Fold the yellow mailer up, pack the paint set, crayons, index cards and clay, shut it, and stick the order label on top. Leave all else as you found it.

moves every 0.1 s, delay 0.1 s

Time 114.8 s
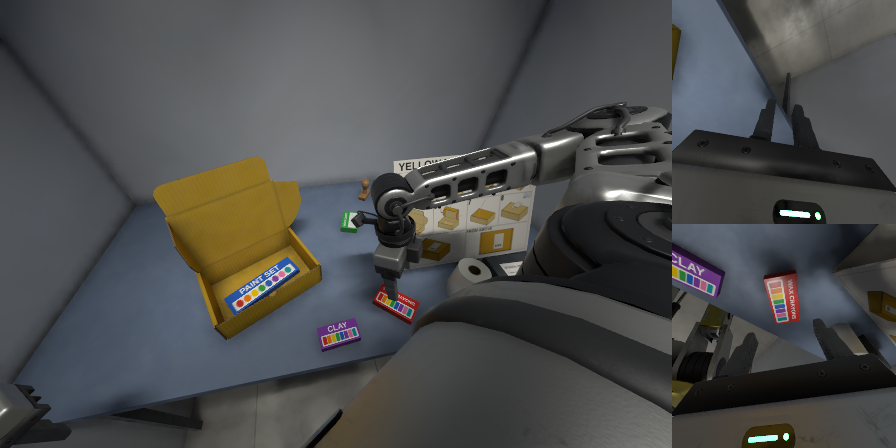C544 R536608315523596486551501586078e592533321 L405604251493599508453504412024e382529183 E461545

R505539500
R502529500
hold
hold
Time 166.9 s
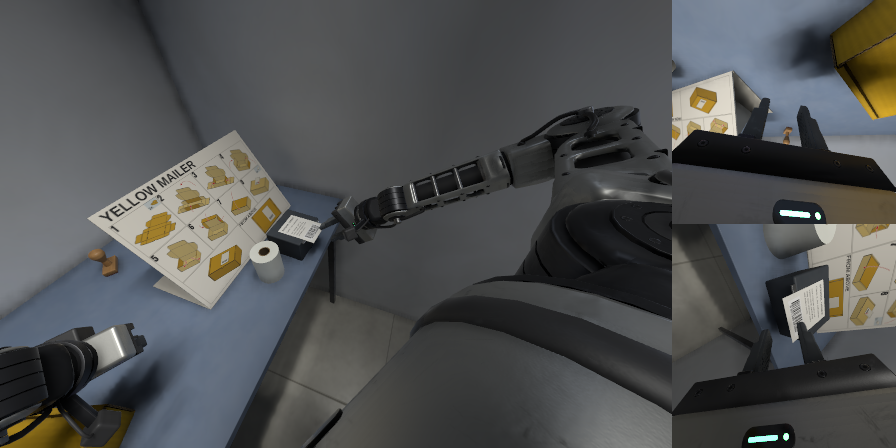C544 R495612356433569528436428526036e589534324 L409606281471587541419500442039e381530209 E461545

R494503502
R487506504500501500500
R482505506
R481502508500500500494
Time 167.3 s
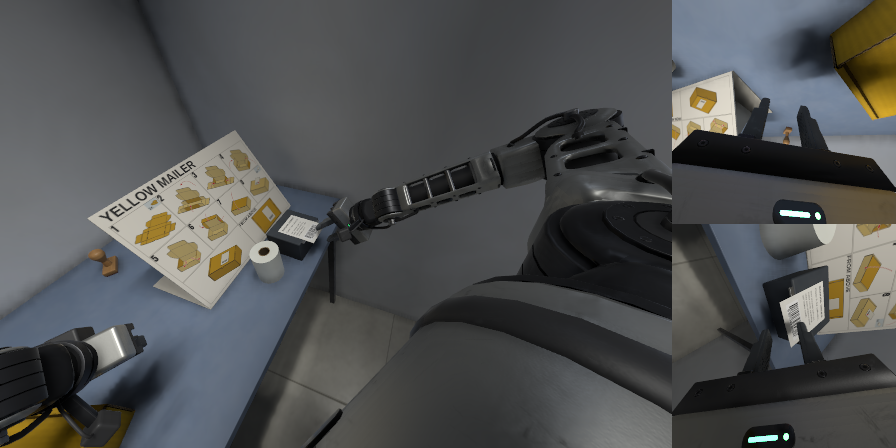C544 R491614357434569528436428527036e587535326 L409606281471587540419500442039e382530209 E461545

R485497507
R491494505
R496495502
hold
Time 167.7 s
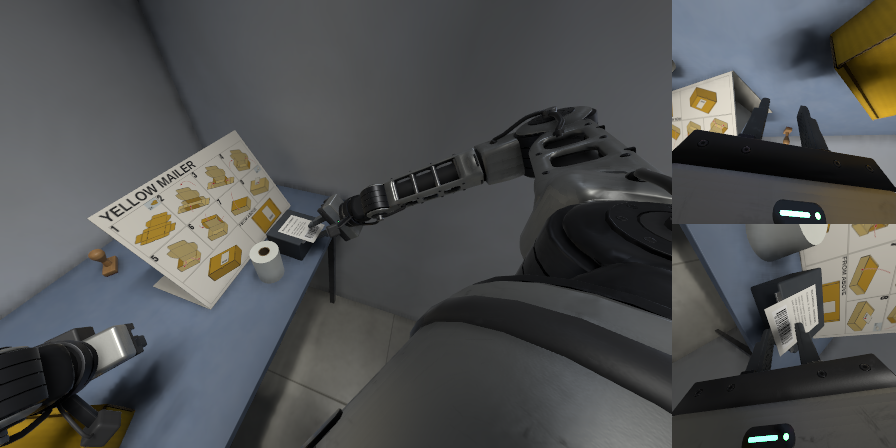C544 R486613360434570528436428527030e581536329 L409606281471587541419500442039e381530209 E461545

hold
R497499501500500501469
hold
hold
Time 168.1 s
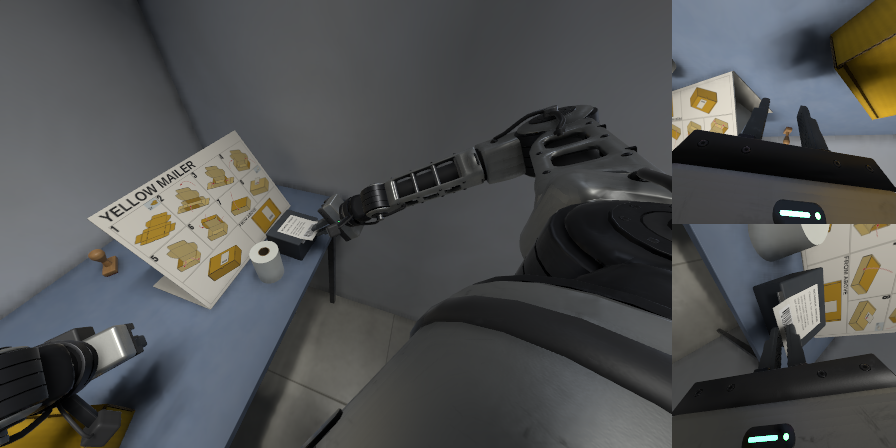C544 R486612360434569528436428527002e581535329 L409606281471587541419500442039e381530209 E461545

hold
hold
hold
R500506501
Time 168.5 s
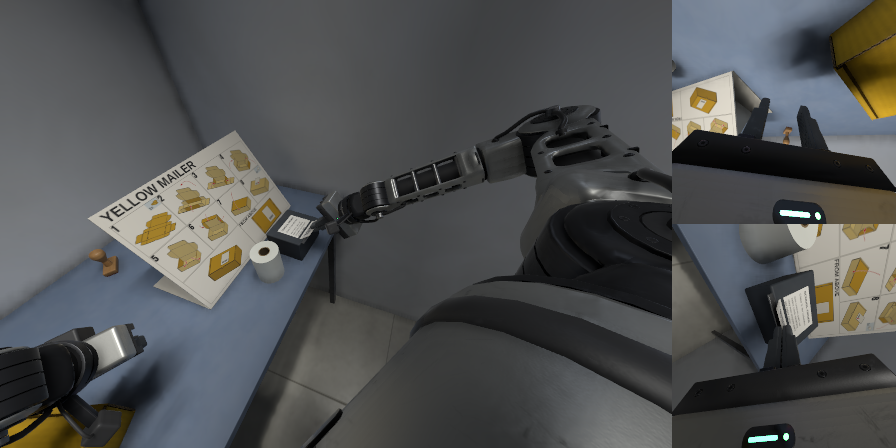C544 R485611360432568528437427526000e582535329 L409606281471587541419500442039e381530209 E461545

R499497501
R497486502
R496473502
R497466501
